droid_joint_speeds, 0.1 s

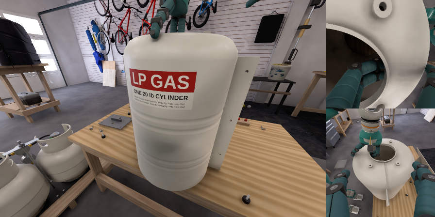R joints 96 21 -29 41 -72 91 -147, 556 78 1214, -18 83 -53, 98 20 -3, 126, tips 0 -75 146, 12 74 147, -12 74 147. L joints 104 64 -81 85 -65 99 -125, 468 233 1088, -18 -3 -98, -96 -19 18, 64, tips 0 96 132, 12 14 124, -12 15 124. Torso joints 486. Base. Head 36 26. Camera 183 54 1074, 73 53 -44, 59 -81 0

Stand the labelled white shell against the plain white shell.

[-0.01, -0.02, -0.01, -0.06, 0.00, 0.00, -0.04, 0.00, 0.000, 0.000, 0.000, 0.000, 0.000, 0.000, 0.000, 0.000, 0.000, -0.09, -0.02, 0.02, 0.01, -0.04, -0.03, 0.00, 0.52, 0.000, 0.000, 0.000, 0.000, 0.000, 0.000, 0.000, 0.000, 0.000, 0.005, 0.000, 0.000, 0.00, 0.00, 0.00]
